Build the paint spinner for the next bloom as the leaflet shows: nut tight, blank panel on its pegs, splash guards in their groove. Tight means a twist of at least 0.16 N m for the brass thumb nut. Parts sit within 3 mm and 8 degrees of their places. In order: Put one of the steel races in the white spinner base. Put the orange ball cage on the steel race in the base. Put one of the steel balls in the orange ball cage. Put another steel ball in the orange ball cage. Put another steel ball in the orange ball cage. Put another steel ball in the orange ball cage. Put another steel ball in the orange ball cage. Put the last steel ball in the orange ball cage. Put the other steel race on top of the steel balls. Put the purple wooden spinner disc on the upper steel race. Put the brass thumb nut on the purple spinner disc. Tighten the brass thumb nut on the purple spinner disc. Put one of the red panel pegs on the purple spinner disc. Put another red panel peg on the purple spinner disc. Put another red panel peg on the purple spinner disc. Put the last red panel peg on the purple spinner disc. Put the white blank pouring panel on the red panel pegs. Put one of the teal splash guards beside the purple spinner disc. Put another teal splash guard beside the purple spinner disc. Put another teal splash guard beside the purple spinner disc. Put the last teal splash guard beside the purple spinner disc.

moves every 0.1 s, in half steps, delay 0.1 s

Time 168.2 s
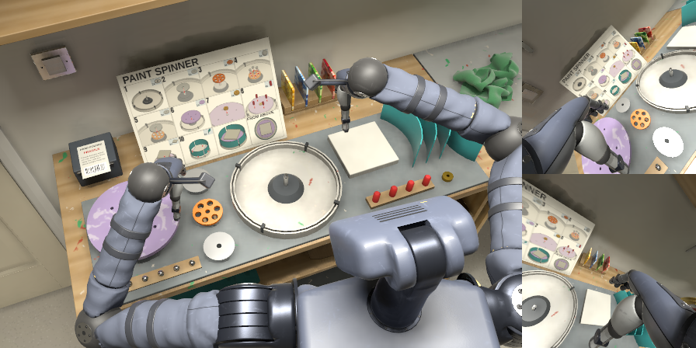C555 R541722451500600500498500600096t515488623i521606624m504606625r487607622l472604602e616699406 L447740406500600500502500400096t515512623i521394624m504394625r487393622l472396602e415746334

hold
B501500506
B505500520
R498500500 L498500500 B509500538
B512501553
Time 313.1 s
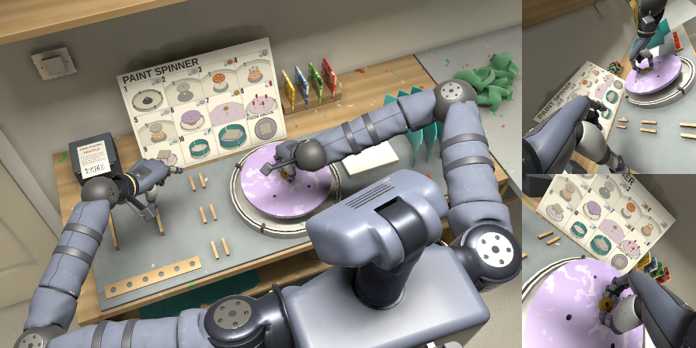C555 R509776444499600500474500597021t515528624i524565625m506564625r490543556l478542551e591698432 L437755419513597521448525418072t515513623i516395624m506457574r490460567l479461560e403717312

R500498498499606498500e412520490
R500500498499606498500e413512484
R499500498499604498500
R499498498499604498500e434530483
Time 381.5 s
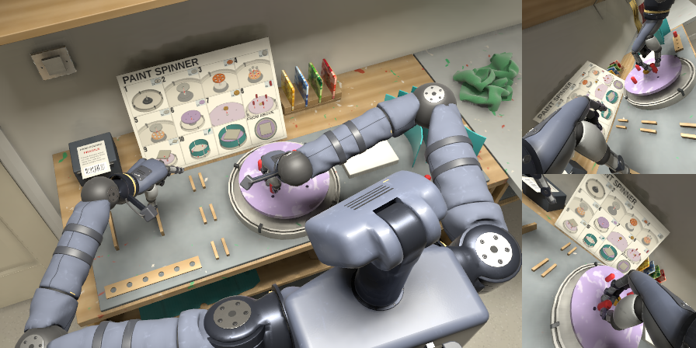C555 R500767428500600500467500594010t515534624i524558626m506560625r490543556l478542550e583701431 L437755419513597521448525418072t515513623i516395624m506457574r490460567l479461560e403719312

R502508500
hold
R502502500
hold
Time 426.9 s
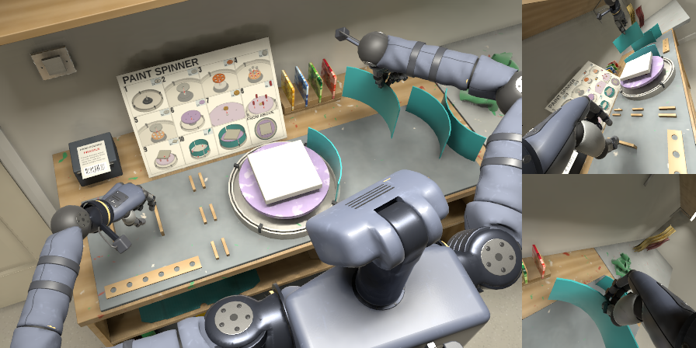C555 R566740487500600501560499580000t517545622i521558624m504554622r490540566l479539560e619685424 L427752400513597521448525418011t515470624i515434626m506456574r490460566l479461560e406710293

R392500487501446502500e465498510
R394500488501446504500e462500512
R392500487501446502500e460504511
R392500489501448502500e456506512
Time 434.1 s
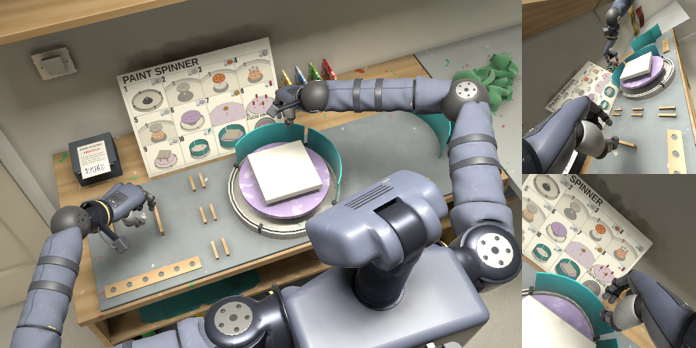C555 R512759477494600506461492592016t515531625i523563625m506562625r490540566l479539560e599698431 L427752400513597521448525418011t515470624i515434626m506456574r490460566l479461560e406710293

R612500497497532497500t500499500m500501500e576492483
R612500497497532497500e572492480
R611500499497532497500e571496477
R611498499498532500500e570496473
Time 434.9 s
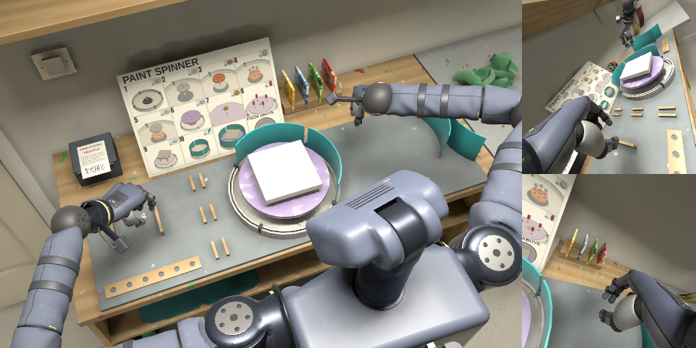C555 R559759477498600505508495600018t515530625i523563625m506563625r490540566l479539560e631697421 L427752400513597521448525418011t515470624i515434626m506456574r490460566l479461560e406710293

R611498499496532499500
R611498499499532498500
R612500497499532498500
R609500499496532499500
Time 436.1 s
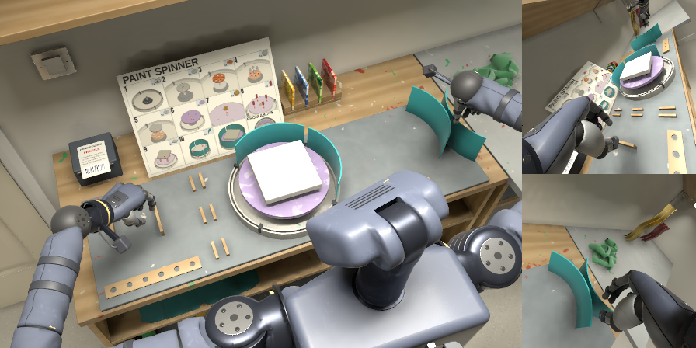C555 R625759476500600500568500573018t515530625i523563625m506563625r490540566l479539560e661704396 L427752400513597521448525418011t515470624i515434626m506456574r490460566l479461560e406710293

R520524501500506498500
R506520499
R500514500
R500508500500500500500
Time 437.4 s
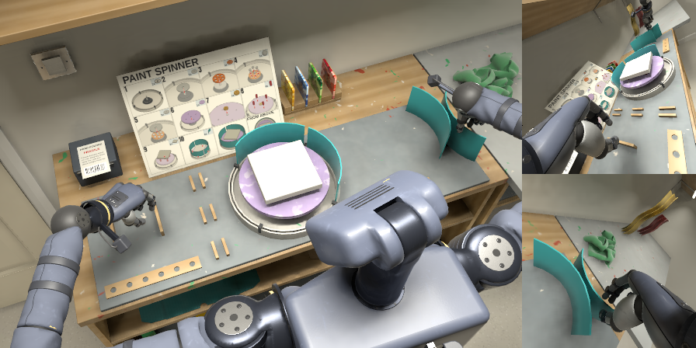C555 R630771477500600500571500570018t515530625i523563625m506563625r490540566l479539560e661707396 L427752400513597521448525418011t515470624i515434626m506456574r490460566l479461560e406710293

R500508500
hold
hold
R500500500
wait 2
Rt501513498i498492498m498492497
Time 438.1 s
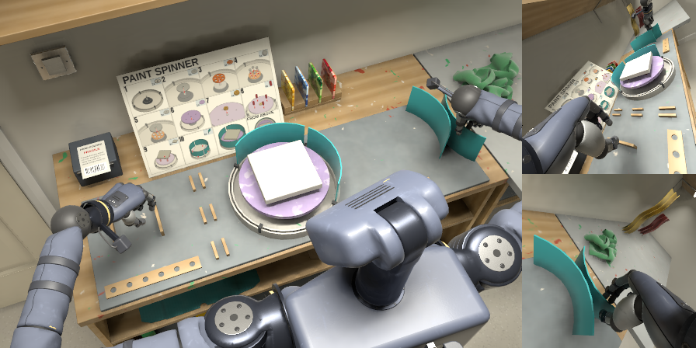C555 R630772477500600500571500570018t515530625i523563625m506563625r490540566l479539560e661706396 L427752400513597521448525418011t515470624i515434626m506456574r490460566l479461560e406710293

Rt502514497
Rt502514497i498492498m499493497
Rt502513496i499492497m500493496
Rt502515494m500493496
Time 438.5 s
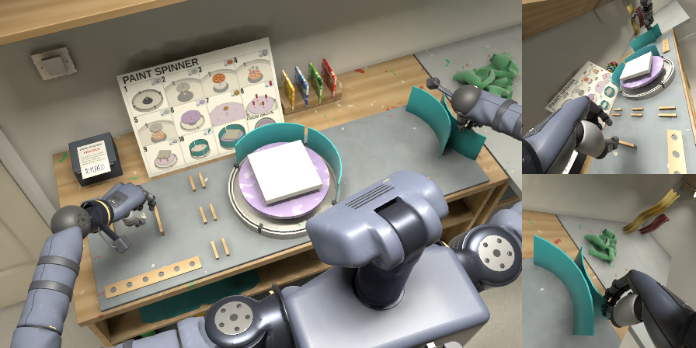C555 R630772477500600500571500570000t516541623i522557624m504556622r490540566l479539560e661706396 L427752400513597521448525418011t515470624i515434626m506456574r490460566l479461560e406710293

Rt502516493m500493496
Rm500493496
hold
Rt502514494
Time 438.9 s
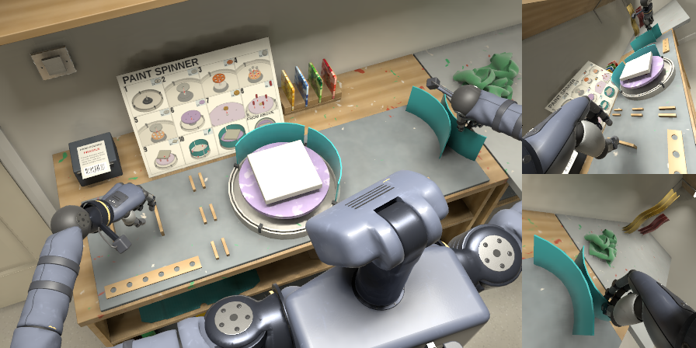C555 R630772477500600500571500570000t517543622i522557624m504555621r490540566l479539560e661706396 L427752400513597521448525418011t515470624i515434626m506456574r490460566l479461560e406710293

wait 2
R502490499
R504478501
R506456501
R510438502
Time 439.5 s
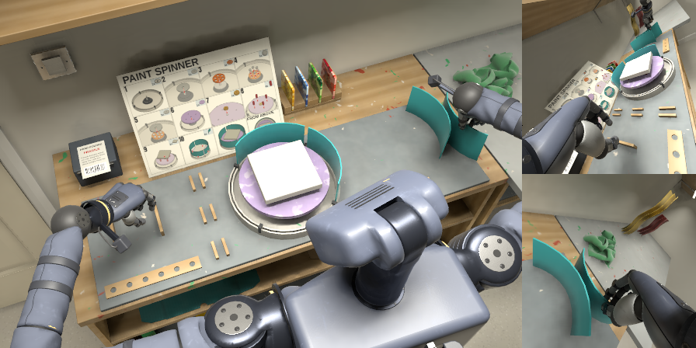C555 R630769477500600500571500570000t517543623i522557624m503554621r490540566l479539560e661706396 L427752400513597521448525418011t515470624i515434626m506456574r490460566l479461560e406710293

R510426502
R507420504
R503420503
R502424500
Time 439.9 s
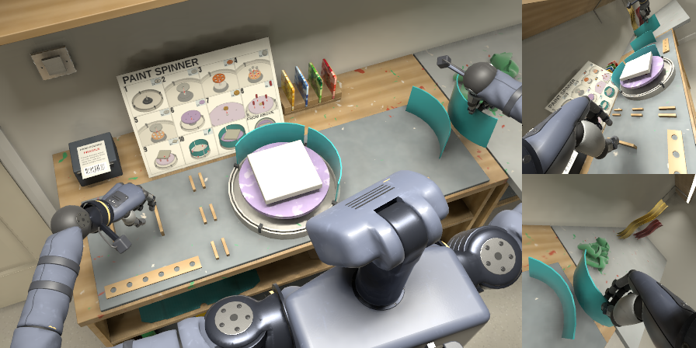C555 R632751478500600500571500570000t517543623i522557624m504554621r490540566l479539560e662704394 L427752400513597521448525418011t515470624i515434626m506456574r490460566l479461560e406710293

R502434500e498482500
R502446500e498482500
R502464500
R500478500
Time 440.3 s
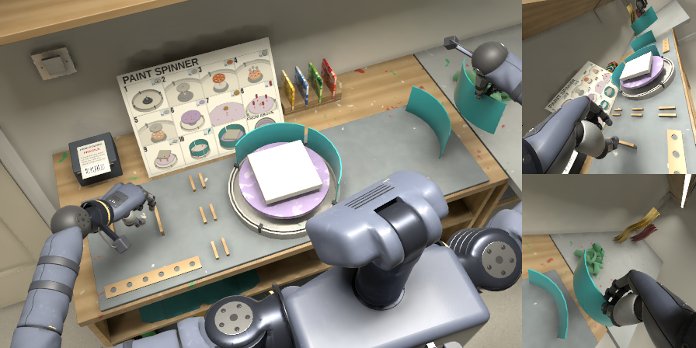C555 R633740478500600500571500570000t517543623i522557624m504554621r490540566l479539560e662701394 L427752400513597521448525418011t515470624i515434626m506456574r490460566l479461560e406710293

hold
hold
R500500500
hold
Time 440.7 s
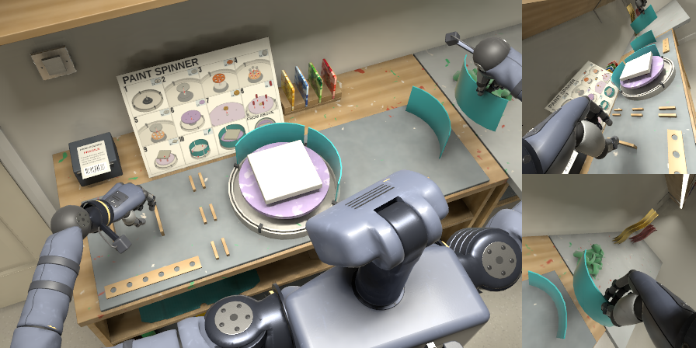C555 R633738478500600500571500570000t517543623i522557624m504554621r490540566l479539560e662700394 L427752400513597521448525418011t515470624i515434626m506456574r490460566l479461560e406710293

hold
R493500494500496500500
R482500488500492500500
R468498478502486500500
R453500471502480500500
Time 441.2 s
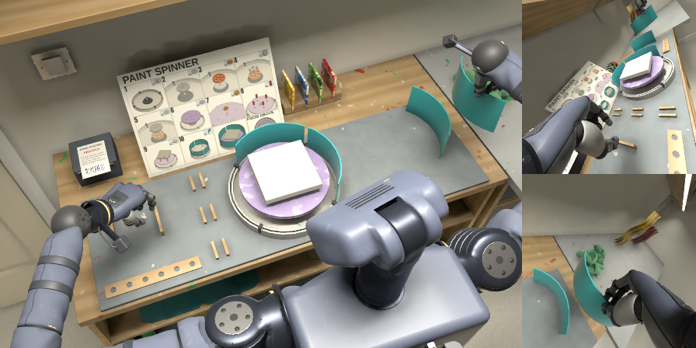C555 R629738475500600500567500574000t517543623i522557624m504554621r490540566l479539560e662701393 L427752400513597521448525418011t515470624i515434626m506456574r490460566l479461560e406710293

R436500458502470500500
R421500451502464500500
R412500445502460500500
R408500444501458502500
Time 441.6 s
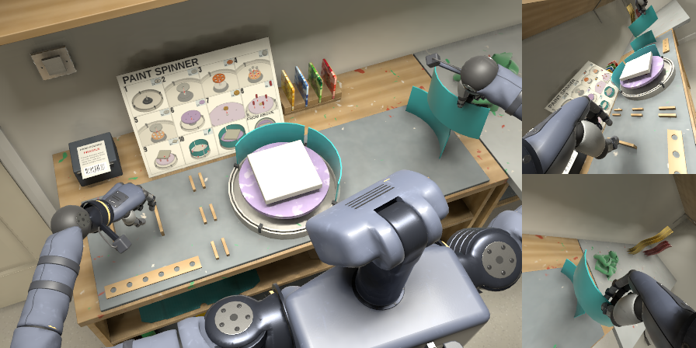C555 R616738467500600502550498587000t517543623i522557624m504554621r490540566l479539560e664702391 L427752400513597521448525418011t515470624i515434626m506456574r490460566l479461560e406710293

R409500442501458502500e498494500
R411502442501460502500e498488501
R408500444501458502500
R408502444501458502500
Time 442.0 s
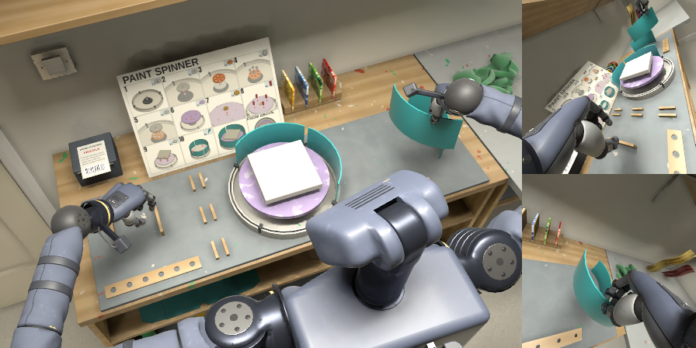C555 R593738453498600504517497598000t517543623i522557624m504554621r490540566l479539560e663701392 L427752400513597521448525418011t515470624i515434626m506456574r490460566l479461560e406710293

R408502444501458502500
R411502442499458504500
R411500442499458504500
R410500444501458504500e470472530
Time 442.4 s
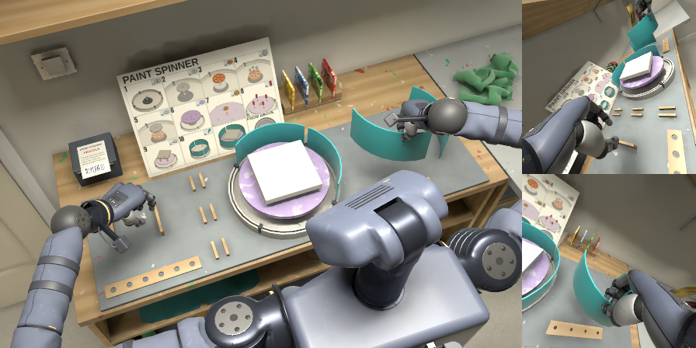C555 R576739442496600503490497599000t517543623i522557624m504554621r490540566l479539560e660699396 L427752400513597521448525418011t515470624i515434626m506456574r490460566l479461560e406710293

R408500444501458504500
R408500444501458504500
R410502444500460502500
R412502445500460502500e449468544
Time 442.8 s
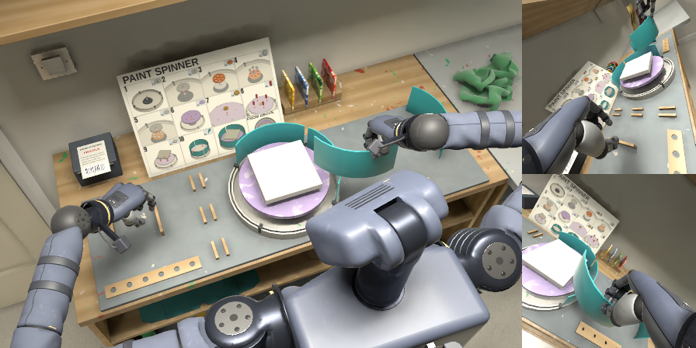C555 R557739430494600503460495592000t517543623i522557624m504554621r490540566l479539560e653693403 L427752400513597521448525418011t515470624i515434626m506456574r490460566l479461560e406710293

R418500448499462504500
R425500454501466504500
R435500460499470504500
R444500467499474504500
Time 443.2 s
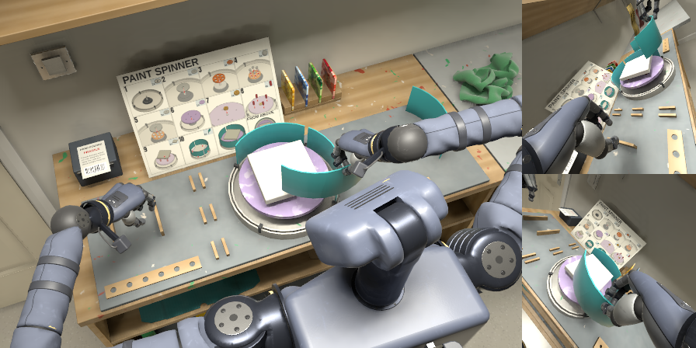C555 R538739418492600501436494576000t517543623i522557624m504554621r490540566l479539560e638686414 L427752400513597521448525418011t515470624i515434626m506456574r490460566l479461560e406710293

R457500474500480502500
R466500480500484502500
R478498487500490502500e480494508
R488500491500494502500e489492502
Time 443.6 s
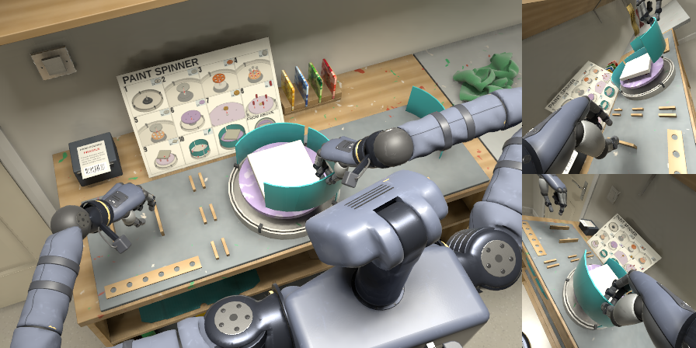C555 R531739414491600499427494568000t517543623i522557624m504554621r490540566l479539560e632685418 L427752400513597521448525418011t515470624i515434626m506456574r490460566l479461560e406710293

R495500495
hold
R500498500
hold
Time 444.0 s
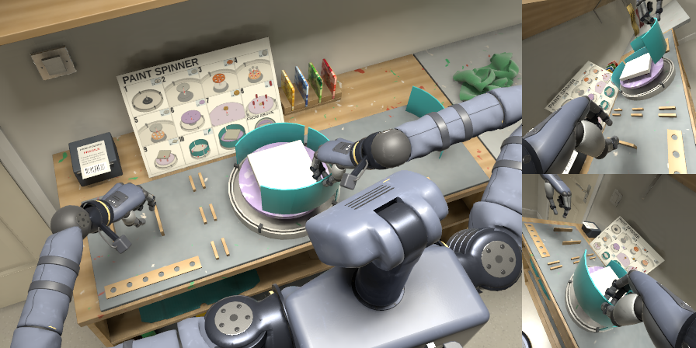C555 R530740413490600499426494567000t517543623i522557624m504554621r490540566l479539560e631684418 L427752400513597521448525418011t515470624i515434626m506456574r490460566l479461560e406710293

R500502500
R500512502500498502500
R498526501
R500550502
R500570500502500500500
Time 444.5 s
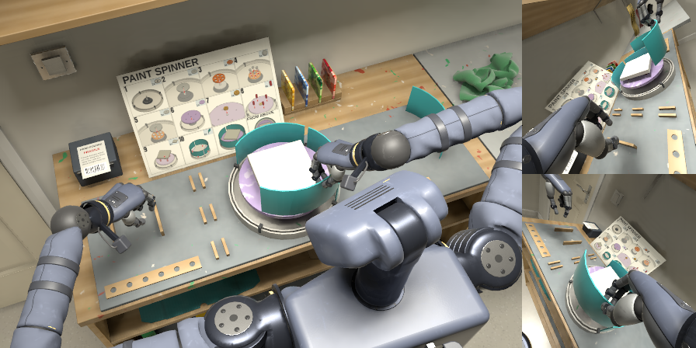C555 R529743413490599499426493566000t517543623i522557624m504554621r490540566l479539560e630688420 L427752400513597521448525418011t515470624i515434626m506456574r490460566l479461560e406710293

R500570500
R500558500
R500540500e494522509
R500524498e497512505
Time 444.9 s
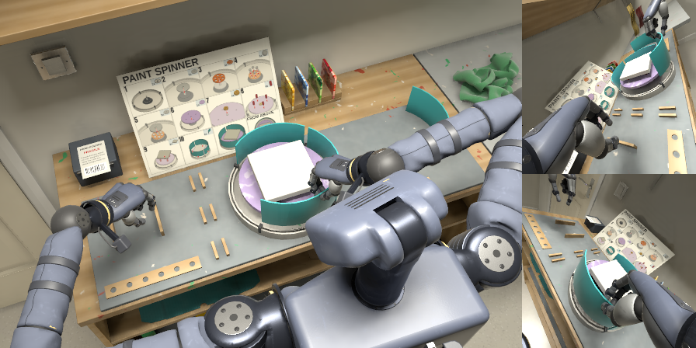C555 R529757413490599499425493566000t517543623i522557624m504554621r490540566l479539560e628696423 L427752400513597521448525418011t515470624i515434626m506456574r490460566l479461560e406710293

R500514498e497506503
hold
R501502502
R501502502
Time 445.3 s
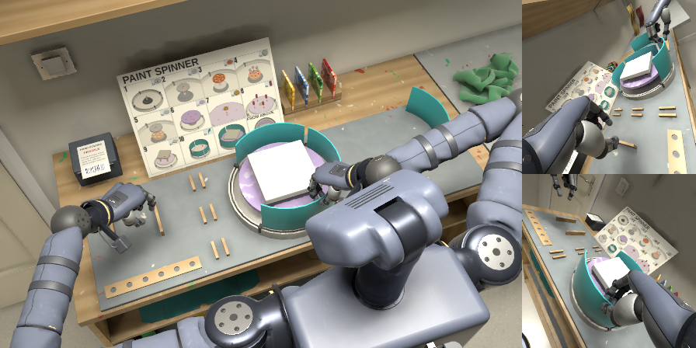C555 R529760413489599499426492566000t517543623i522557624m504554621r490540566l479539560e628696423 L427752400513597521448525418011t515470624i515434626m506456574r490460566l479461560e406710293

R500502500
hold
hold
hold
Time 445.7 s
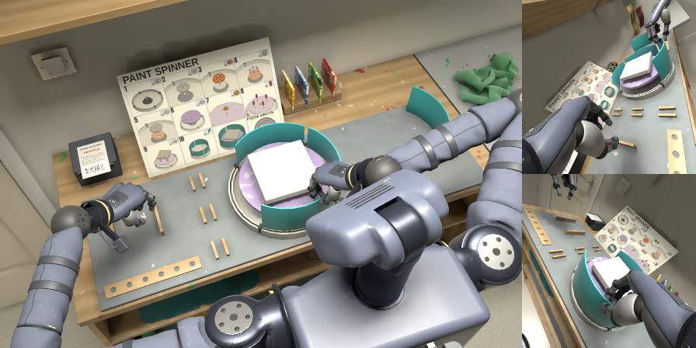C555 R529760413489599499426492566000t517543623i522557624m504554621r490540566l479539560e628697423 L427752400513597521448525418011t515470624i515434626m506456574r490460566l479461560e406710293

R500502500
R500506500
R500508500498500500500
R500508500
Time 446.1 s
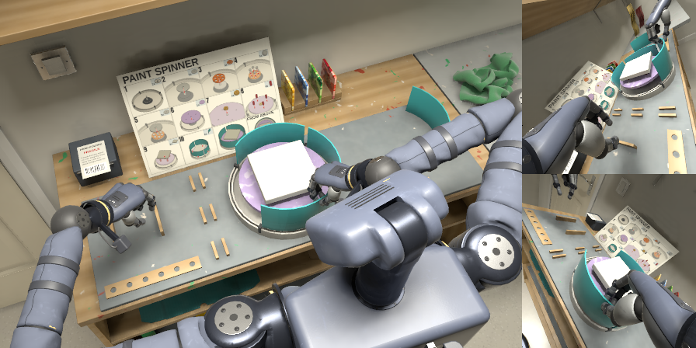C555 R529761413489599499426493566000t517543623i522557624m504554621r490540566l479539560e628697424 L427752400513597521448525418011t515470624i515434626m506456574r490460566l479461560e406710293

R500508502
R499508504
R499506504
R500504502
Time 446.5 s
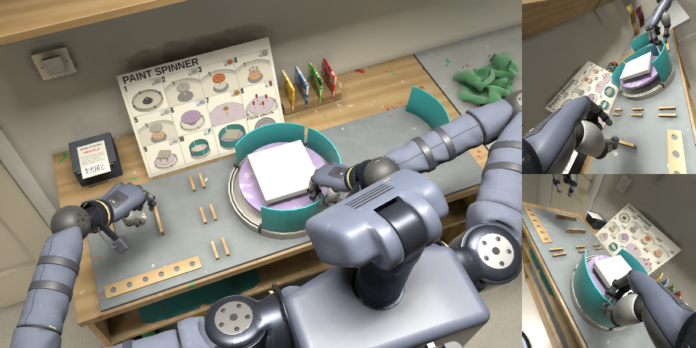C555 R529763414490599499426493566000t517543623i522557624m504554621r490540566l479539560e628699424 L427752400513597521448525418011t515470624i515434626m506456574r490460566l479461560e406710293

R500504502
R500506500
R500508500
R500508500
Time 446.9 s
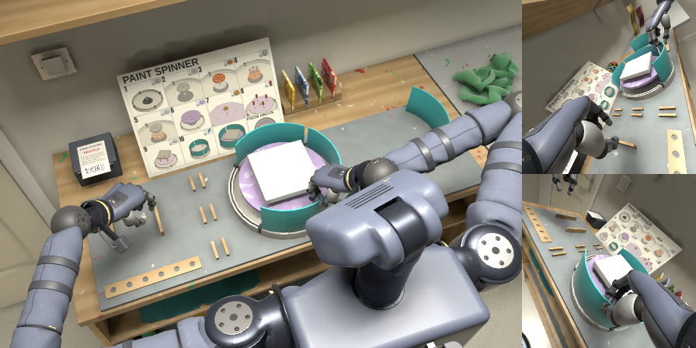C555 R529764414490599499425493566000t517543623i522557624m504554621r490540566l479539560e627699424 L427752400513597521448525418011t515470624i515434626m506456574r490460566l479461560e406710293

R500508500
R500512500
R500516498
R500500500500500500500
